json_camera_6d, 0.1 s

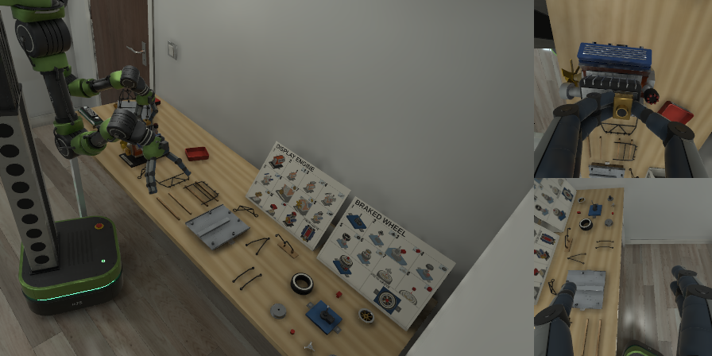R -324 7 1263, 37 91 19, -62 40 -68, 126, tips 0 -75 146, 12 74 147, -12 74 147. L -576 -275 1808, -13 83 54, 69 -31 65, 18, tips 0 17 144, 12 -18 146, -12 -18 146. Base. Camera 1153, 16 -79 -60
{"right": {"position": [-0.324, 0.007, 1.263], "rotation": [0.693, -0.137, -0.708, -0.617, 0.396, -0.680], "gripper": 0.126, "thumb": [0.000, -0.075, 0.146], "index": [0.012, 0.074, 0.147], "middle": [-0.012, 0.074, 0.147]}, "left": {"position": [-0.576, -0.275, 1.808], "rotation": [-0.709, -0.457, 0.538, 0.694, -0.312, 0.649], "gripper": 0.018, "thumb": [0.000, 0.017, 0.144], "index": [0.012, -0.018, 0.146], "middle": [-0.012, -0.018, 0.146]}, "base": [0.000, 0.000, 0.000]}

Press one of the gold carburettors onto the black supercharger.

{"right": {"position": [-0.324, 0.007, 1.263], "rotation": [0.693, -0.137, -0.708, -0.617, 0.396, -0.680], "gripper": 0.126, "thumb": [0.000, -0.075, 0.146], "index": [0.012, 0.074, 0.147], "middle": [-0.012, 0.074, 0.147]}, "left": {"position": [-0.579, -0.266, 1.816], "rotation": [-0.709, -0.459, 0.536, 0.693, -0.310, 0.651], "gripper": 0.003, "thumb": [0.000, -0.006, 0.133], "index": [0.012, 0.003, 0.138], "middle": [-0.012, 0.002, 0.138]}, "base": [0.000, 0.000, 0.000]}
